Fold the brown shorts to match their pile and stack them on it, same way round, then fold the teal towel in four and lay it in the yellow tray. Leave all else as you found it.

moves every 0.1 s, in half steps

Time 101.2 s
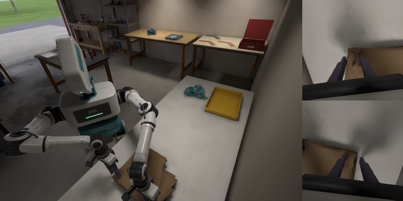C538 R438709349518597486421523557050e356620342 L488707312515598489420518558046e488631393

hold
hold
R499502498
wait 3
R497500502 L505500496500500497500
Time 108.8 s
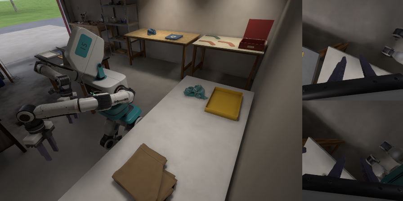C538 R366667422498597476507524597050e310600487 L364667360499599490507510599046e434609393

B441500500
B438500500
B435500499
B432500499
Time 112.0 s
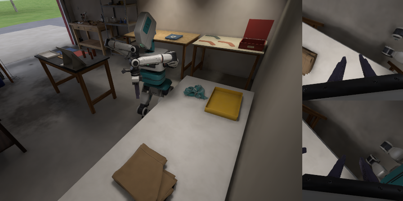C538 R464667541501597476497524597050e401600599 L469667478501599489496511599046e535609519

R502500499500498500500 B499500556
L502500499 B499500561
B500500567
B500500572
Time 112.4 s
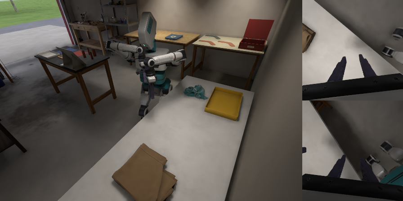C538 R480667536506597477478524595050e408600581 L497667475502599490478511597046e554609528

B500500575
R501500502 L501500502 B500500578
B500500580
B500500581
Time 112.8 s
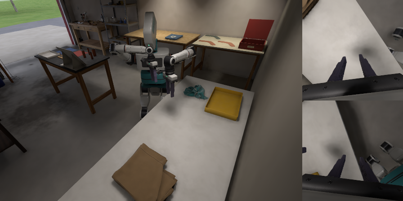C538 R502667534511597479456524587050e421600560 L533667479505599491455511589046e576609543

B500500581
B500500581
B500500579
B500500577
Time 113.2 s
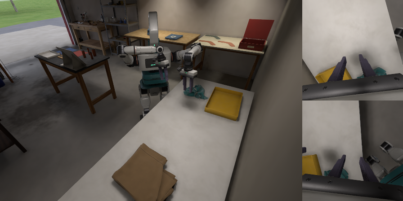C538 R525667537516597482436524573050e440600543 L568667491507599492435510575046e594609565

B500500573
B500500569
B500500564
B500500559
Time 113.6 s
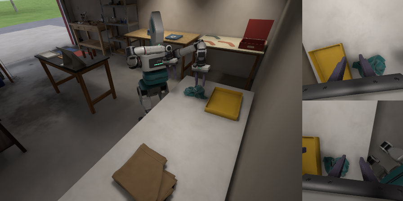C538 R544667544519597486422524558050e459600532 L595667509508599493420510560046e605609586

B500500553
B500500546
B500500538
L499500498 B500500530
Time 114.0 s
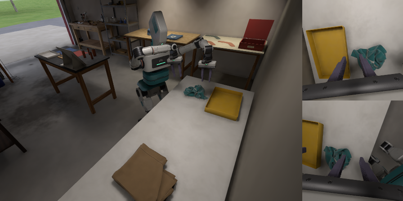C538 R555667552521597489415524546050e473600527 L611667524509599495413510548046e610609602

B500500522
R499500498 L499500498 B500500513
L499500498 B500500505
hold
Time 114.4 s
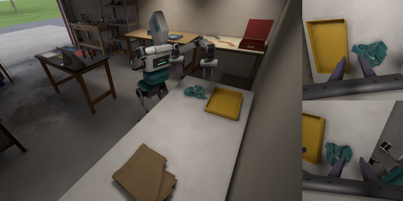C538 R558667554522597490413524542050e477600526 L616667529509599495411511544046e611609606

hold
hold
hold
R506500501501506502489 L503500500500494500493
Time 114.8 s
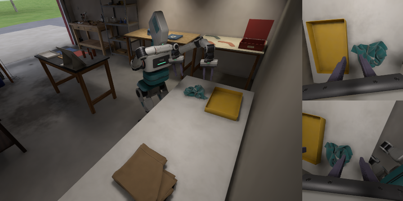C538 R558667554522597490413524543050e477600526 L616667529510599495410511543046e611609606

R513502500501514502500 L506502501498488501500
R522504499504522502500 L510504503498480504500
R526508501505528504500 L512508503498474504500
R527512502506530505500 L512512503498472504500
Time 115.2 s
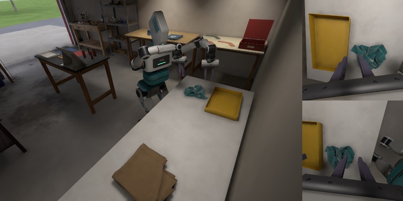C538 R563668554517598489421520558039e482600528 L618668529508600496404509528039e611610607

R527514502505530504500 L511514504496470505500
R526518501505530504500 L511516504496470505500
R523520500507532502500 L510520503498472504500
R520524500507532502500 L508524501498472504500
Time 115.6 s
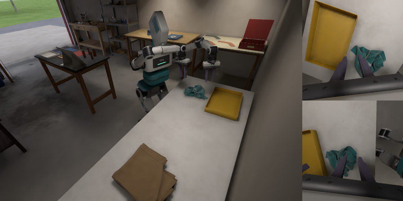C538 R568672554512599491437515576039e490601531 L620672530505600495400506506039e613611608

R518526501505530504500 L508528501498470504500
R518528501505530504500 L510530503498470504500
R516532501505530504500 L508530501496472505500
R514534502505530504500 L506532501496472505500
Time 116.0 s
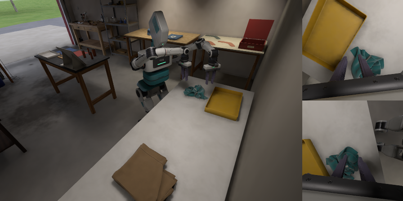C538 R572679554507600493456509589039e496604533 L622679530503600494401502483039e615614609

R512534503505532504500 L506536501498470504500
R511536502507532502500e519510508 L506538501498470504500
R508538501507530502500 L503538500497472502500
R506538501505530504500 L501538502497472502500
